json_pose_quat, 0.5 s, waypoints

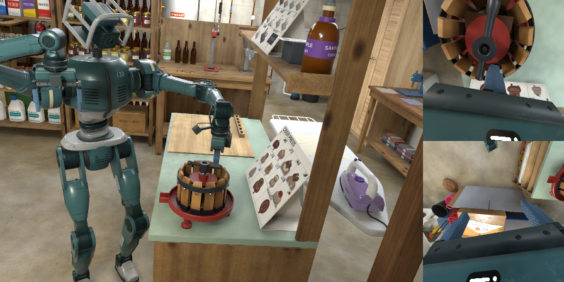R 372 -239 409, 0 0 -100, 26 97 0, 110. L 603 236 209, 0 -1 -100, -76 65 0, 0. Base. Camera 1478 -464 798, -73 55 -41, 57 82 9
{"right": {"position": [0.372, -0.239, 0.409], "rotation": [0.001, -0.130, -0.991, 0.002], "gripper": 0.110}, "left": {"position": [0.603, 0.236, 0.209], "rotation": [0.004, 0.416, -0.909, 0.003], "gripper": 0.000}, "base": [0.000, 0.000, 0.000]}

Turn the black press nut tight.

{"left": {"position": [0.638, 0.182, 0.208], "rotation": [-0.001, 0.416, -0.909, 0.005]}}
